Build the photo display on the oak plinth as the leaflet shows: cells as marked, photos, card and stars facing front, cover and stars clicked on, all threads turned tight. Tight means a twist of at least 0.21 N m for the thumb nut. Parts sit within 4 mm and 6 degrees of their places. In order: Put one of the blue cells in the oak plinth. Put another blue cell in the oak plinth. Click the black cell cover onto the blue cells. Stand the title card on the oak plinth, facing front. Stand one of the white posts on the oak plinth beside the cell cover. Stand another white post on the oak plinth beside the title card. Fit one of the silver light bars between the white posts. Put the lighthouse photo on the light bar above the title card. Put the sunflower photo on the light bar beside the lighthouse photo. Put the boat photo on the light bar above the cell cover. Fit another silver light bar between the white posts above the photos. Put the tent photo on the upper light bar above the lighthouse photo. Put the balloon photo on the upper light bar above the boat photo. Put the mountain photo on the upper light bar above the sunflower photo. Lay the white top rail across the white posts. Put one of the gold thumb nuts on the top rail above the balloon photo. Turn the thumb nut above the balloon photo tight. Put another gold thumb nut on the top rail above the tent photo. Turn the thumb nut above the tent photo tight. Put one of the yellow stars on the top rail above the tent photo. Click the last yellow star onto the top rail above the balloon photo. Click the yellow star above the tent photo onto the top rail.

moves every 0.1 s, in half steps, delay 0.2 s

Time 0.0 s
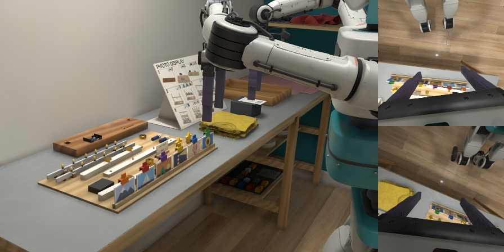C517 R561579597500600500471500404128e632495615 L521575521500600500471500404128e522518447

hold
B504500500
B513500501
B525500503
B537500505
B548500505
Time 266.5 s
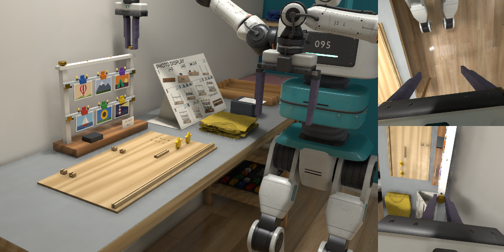C517 R446555672500600501416499554027e521499676 L566575513500600500585500447128e638518495

R499512497
R500512500
R500508500
R500506500
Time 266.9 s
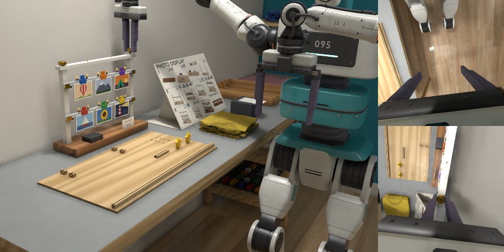C517 R446557671498600501416498555027e521499677 L566575513500600500585500447128e638518495

R500502500
hold
hold
R500502500500500500513
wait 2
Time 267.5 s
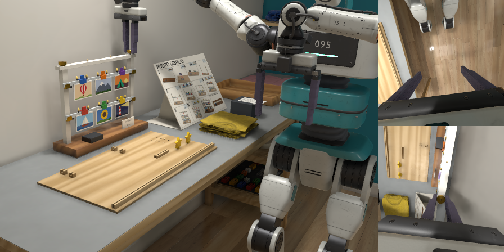C517 R446558671498600501416498555027e521500677 L566575513500600500585500447128e638518495

hold
hold
hold
R500500500501458498508
R500500500503418499500
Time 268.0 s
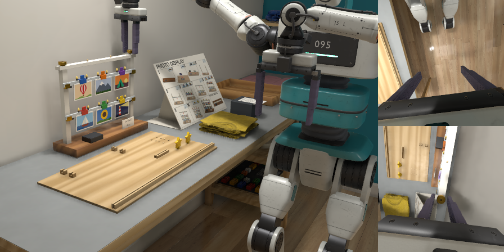C517 R446558671498600501416498555040e521500677 L566575513500600500585500447128e638518495

R500500500501404498500
R500500500501404498500
R500500500501404498500
R500500500501404498500
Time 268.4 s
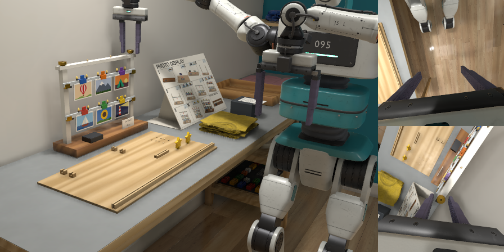C517 R446558671499600501400498508048e521502678 L566575513500600500585500447128e638518495

R500500500503404499500
R500500500503402499500
R500500500501402498500
R500500500501412498500
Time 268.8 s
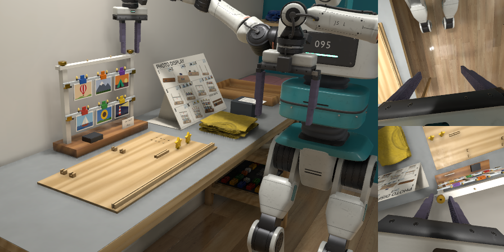C517 R446558671498600501427500432048e520505680 L566575513500600500585500447128e638518495

R500500500501446498500
hold
hold
R500502500500500500500
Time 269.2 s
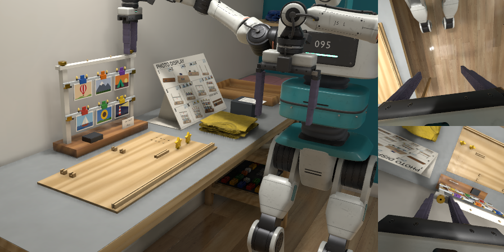C517 R446558671499600501471501404048e519507680 L566575513500600500585500447128e638518495

hold
R500500500
R500498500
R499496502500500500460
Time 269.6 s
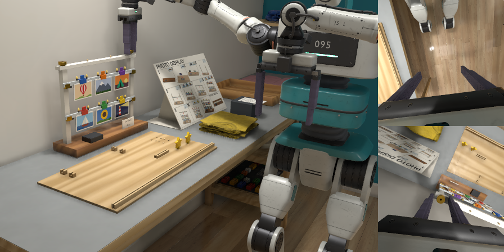C517 R446558671499600501471501404048e519507680 L566575513500600500585500447128e638518495

R499496502500500500460
R500498500500500500460
hold
R500500500500500500463
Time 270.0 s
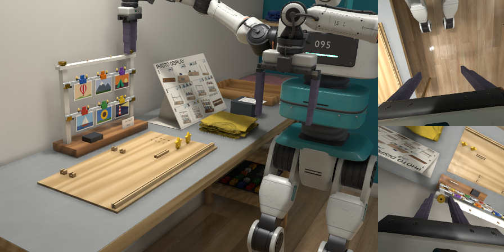C517 R446558672499600501471501404037e519507680 L566575513500600500585500447128e638518495

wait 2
R500502500
R500502500500506500500
R500504500500540500500
R500504500499578502500
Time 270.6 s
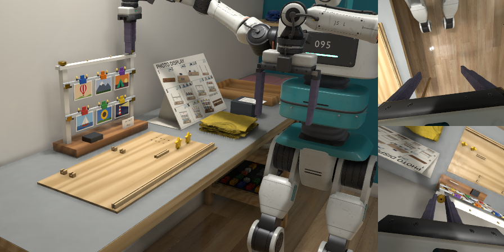C517 R446558672499600501471501404027e519507680 L566575513500600500585500447128e638518495

R500504500499594502500
R500504500499598502500
R499504502499598502500
R499502502499598502500
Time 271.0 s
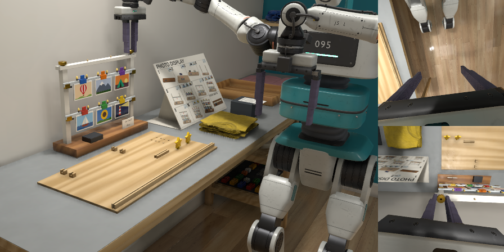C517 R446558671498600501423500436027e520504679 L566575513500600500585500447128e638518495

R499502502499598502500
R500502500499598502500
R500502500499598502500
R497502501499598502500
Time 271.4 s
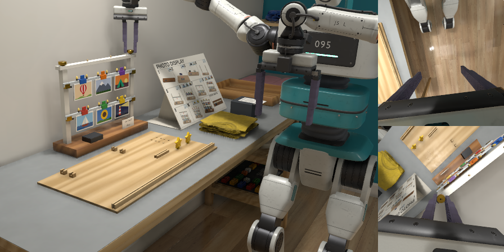C517 R446558672498600501400498505027e521501678 L566575513500600500585500447128e638518495

R497502501499596502500
R499502502499596502500
R500502500499596502500
R500502500499590502521
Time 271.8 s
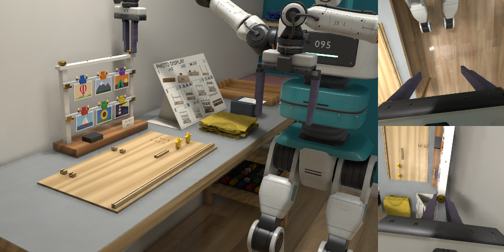C517 R446558671499600501424498565027e521499676 L566575513500600500585500447128e638518495

R499502502499556502500
hold
R500502500502502501500
hold
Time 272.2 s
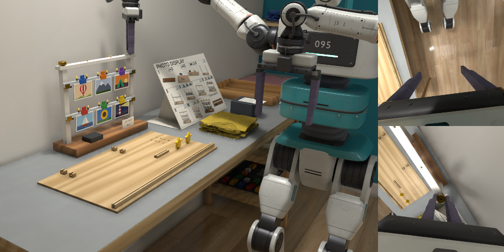C517 R446558672499600501475499597027e522496674 L566575513500600500585500447128e638518495

R498500499500500500500
R498498499500494500500
R500500500500458500500
R500500500501422498500
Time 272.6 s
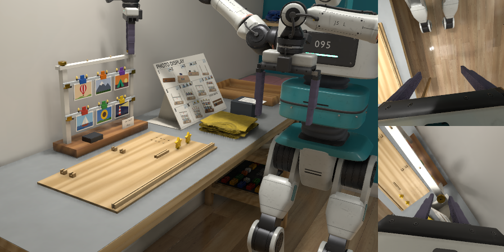C517 R446558672498600501476498597048e522496674 L566575513500600500585500447128e638518495

R500500500501406498500
R500500500501404498500
R500500500501402498500
R500500500503402499500
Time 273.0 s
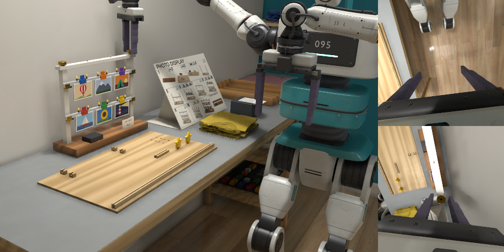C517 R446558672498600501426498567048e521499677 L566575513500600500585500447128e638518495

R500500500503404499500
R500500500501404498500
R500500500501404498500
R500502500501404498500
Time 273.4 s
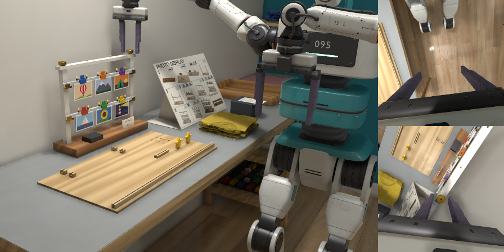C517 R446558671498600501400498499048e521502678 L566575513500600500585500447128e638518495

R500500500504404498500
R500500500503404499500
R500500500501402498500
R502500501501410498500
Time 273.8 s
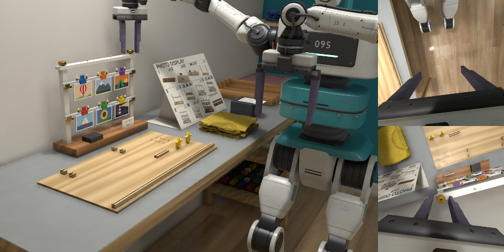C517 R446558672498600502421500439048e520504679 L566575513500600500585500447128e638518495

R500500500501446498500
R500502500501482498500
hold
R500500500
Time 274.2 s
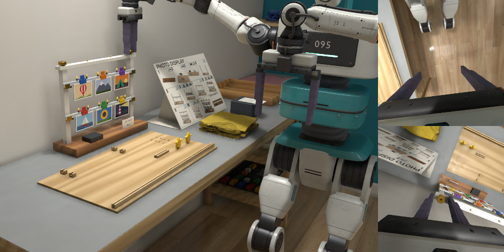C517 R446558672498600501470500405048e520506680 L566575513500600500585500447128e638518495

hold
R500498500
R499496502500500500460
R499498502500500500460
R500500500500500500460
